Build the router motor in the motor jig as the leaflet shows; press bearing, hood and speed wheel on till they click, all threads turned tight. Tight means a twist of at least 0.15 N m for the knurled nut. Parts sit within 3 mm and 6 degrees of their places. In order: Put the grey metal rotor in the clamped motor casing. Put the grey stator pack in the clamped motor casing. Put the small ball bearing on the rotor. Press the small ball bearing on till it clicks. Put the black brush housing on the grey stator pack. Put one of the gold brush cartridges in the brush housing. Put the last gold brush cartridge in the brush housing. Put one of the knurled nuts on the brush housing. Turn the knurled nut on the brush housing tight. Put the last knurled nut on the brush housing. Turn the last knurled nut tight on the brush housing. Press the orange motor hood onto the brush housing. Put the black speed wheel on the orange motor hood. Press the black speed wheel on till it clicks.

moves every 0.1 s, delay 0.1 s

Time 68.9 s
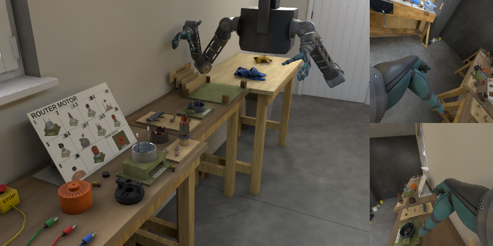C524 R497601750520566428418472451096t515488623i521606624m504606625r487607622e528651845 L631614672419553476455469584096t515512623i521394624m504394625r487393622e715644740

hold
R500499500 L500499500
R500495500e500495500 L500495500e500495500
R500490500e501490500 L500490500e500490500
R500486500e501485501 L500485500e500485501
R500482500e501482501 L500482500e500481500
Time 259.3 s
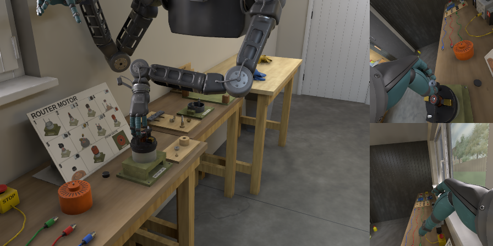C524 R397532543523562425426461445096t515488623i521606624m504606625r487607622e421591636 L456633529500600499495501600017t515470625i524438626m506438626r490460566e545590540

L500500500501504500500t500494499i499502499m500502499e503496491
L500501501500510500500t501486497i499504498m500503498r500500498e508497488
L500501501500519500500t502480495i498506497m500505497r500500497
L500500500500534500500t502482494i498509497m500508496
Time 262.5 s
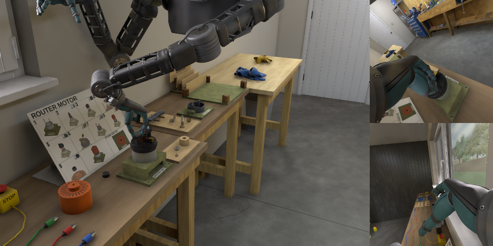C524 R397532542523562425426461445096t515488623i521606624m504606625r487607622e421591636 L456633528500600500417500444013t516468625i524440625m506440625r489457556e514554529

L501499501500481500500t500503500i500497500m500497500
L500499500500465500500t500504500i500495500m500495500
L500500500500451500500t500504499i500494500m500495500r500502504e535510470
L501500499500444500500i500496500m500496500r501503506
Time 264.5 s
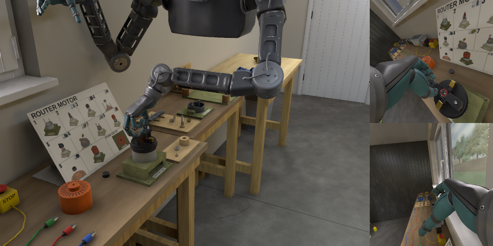C524 R397533543523562425426461445096t515488623i521606624m504606625r487607622e421591636 L456633529500600501576500565026t515474624i523433625m506433625r490460566e566583521

L500500500500442499500
L500500500499449499500
L500501501499461499500e467503525
L500500500499477499500
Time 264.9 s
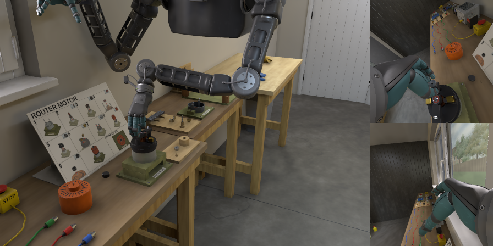C524 R397533543523562425426461445096t515488623i521606624m504606625r487607622e422590636 L456633529499600500509500600026t515474624i523433625m506433625r490460566e551591538

L500500499500490499500
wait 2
Lt500499500
Lt500495500i500504500m500504500
L500501500
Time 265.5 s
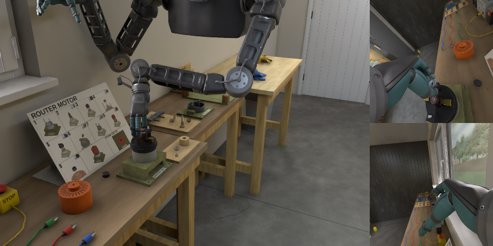C524 R397532542523562425426461445096t515488623i521606624m504606625r487607622e421591636 L456633528500600500495500600026t515474624i523433625m506433625r490460566e545590541

Lt500495500i500505500m500504500
L500501500t500501500i500505500m500504500
L500501500500502500500i500505500m500504501e502498496
L500501500500505500500t500499500i500501500m500499500
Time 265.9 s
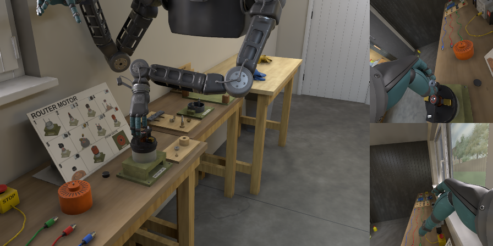C524 R397532543523562425426461445096t515488623i521606624m504606625r487607622e421591636 L456633528500600500495500600017t515470625i523438625m506438625r490460566e545590541

L500500501500510500500t500492498i500502499m500501499r500500499
L500500501500518500500t501485496i499505498m500504497r500500497
L500500500500533500500t501483495i499509497m500508497
L500500500500547500500r500500497e536489464
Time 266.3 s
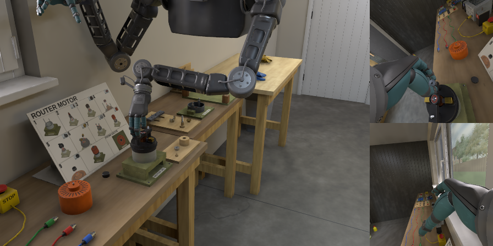C524 R397533543523562425426461445096t515488623i521606624m504606625r487607622e422591636 L456633529500600500510500599015t516469624i524439625m506438625r490460565e549590537

L501500500500554500500i498509497m499508497r500500497
L501500500500555500500r500500497
L500500501500555500500r500500497e527472461
L500500501501555500500r500499497
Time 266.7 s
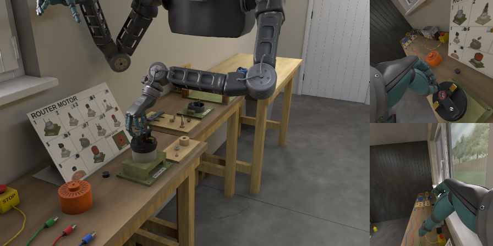C524 R397532542523562425426461445096t515488623i521606624m504606625r487607622e422590636 L456633528501600499575500567014t516468624i523439625m506439625r490460561e563584522

L501500501501551500500
L501501501501547500500t500485495r500499498
L500500500501543500500
L500500500501540500500t499486495r500499498
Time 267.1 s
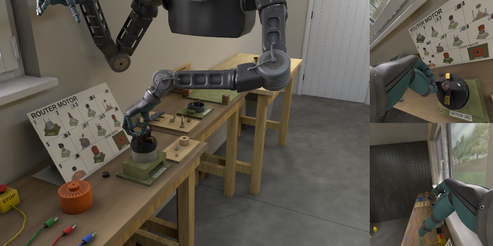C524 R397532542523562425426461445096t515488623i521606624m504606625r487607622e422591636 L456633529501600499600499498013t516467624i523440625m505438625r490459558e567570508

L500500500501539500500t498488496i499507498
L500500500501536500500t497491497i500505498m501505498r500499499
L500500501500531500500r500499499
L500500501500521500500
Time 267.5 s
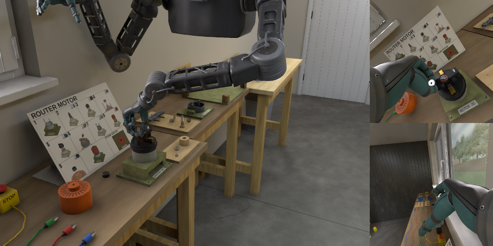C524 R397532542523562425426461445096t515488623i521606624m504606625r487607622e422590636 L456633528500600500584500445013t517468624i523440625m505439625r490458556e561561504

L500500501501510500500t497489497i499506498
Lt497487496i498507498m500505498
Lt497485496m500506498
Lt498485495
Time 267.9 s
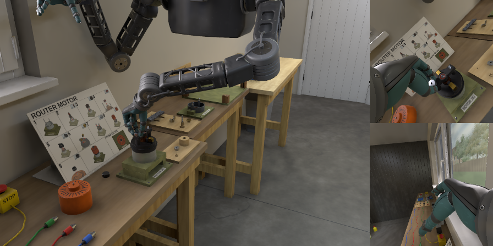C524 R397532542523562425426461445096t515488623i521606624m504606625r487607622e422590636 L456633528500600500572500430013t516468624i524440625m506439625r490457556e557562505

L500500501499505500500t499475490i498512495m500511495r500500501
L500500501500513500500t500471487i498515494m500513493
L500500501500518500500t500470487i498516494m499514493
L500499502500519500500
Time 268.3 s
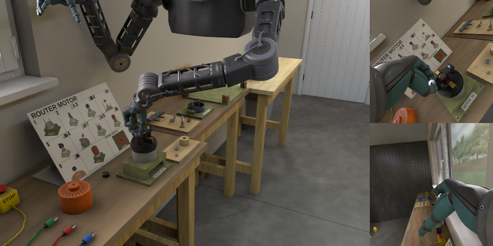C524 R397532542523562425426461445096t515488623i521606624m504606625r487607622e422590636 L456633528500600500566500425012t516467624i524440625m506440624r490457556e556562505

L500499502500515500500t499470487r500500499
Li496514495
hold
hold
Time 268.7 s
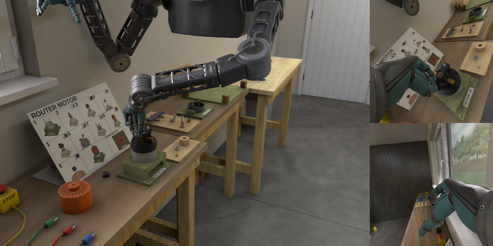C524 R397532542523562425426461445096t515488623i521606624m504606625r487607622e422590636 L456633528500600500550500413011t517467624i524442625m504441624r490457556e551562507

L499500501500501500500
L499500501500506500500
L499500501500511500500
L499500501500514500500t497470487i498515494e486496503
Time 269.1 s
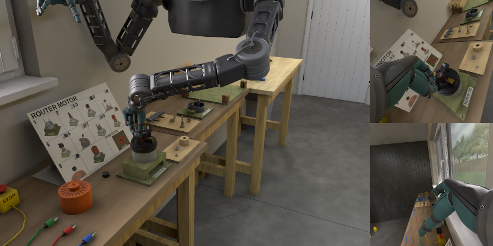C524 R397532542523562425426461445096t515488623i521606624m504606625r487607622e422590636 L456633528500600500545500411011t517467624i523441625m504441624r490457555e550562507

L499500501500514500500
L499500501500509500500
Lt495470486i497511495
hold
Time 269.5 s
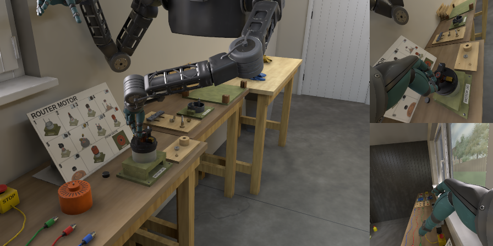C524 R397533542523562425426461445096t515488623i521606624m504606625r487607622e421591636 L457633528500600500530500405010t518467624i524444624m504440624r490457555e545561508

hold
L498499500500506501500
L498499500500512501500t494471487m501514494
L497499500499514500500
L497499500499514500500
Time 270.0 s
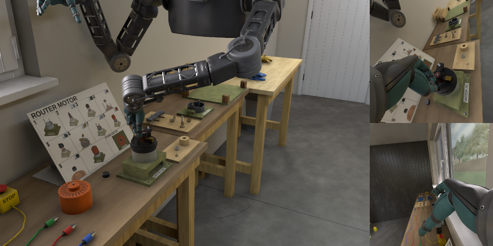C524 R397533542523562425426461445096t515488623i521606624m504606625r487607622e421591636 L457633528500600500522500403010t518466624i523443624m504440624r490457555e543561509

L497499501500509500500
Lt493471486
hold
hold
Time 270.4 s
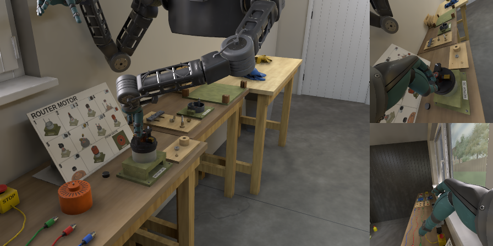C524 R397533542523562425426461445096t515488623i521606624m504606625r487607622e421591636 L457633528501600500510500401010t518466624i523443624m505439625r490457555e539560511

L497500501500506501500t492471487
L497500501500512501500
L497499501500515500500
L497499501500514500500t491471486
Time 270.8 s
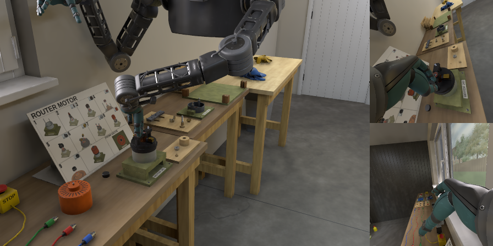C524 R397533542523562425426461445096t515488623i521606624m504606625r487607622e421591636 L457633528500600500502500400010t518466624i523443624m505439625r490457555e537560512

L497500501500509501500
hold
hold
L497499502499506500500t490471487i499511496m500515493
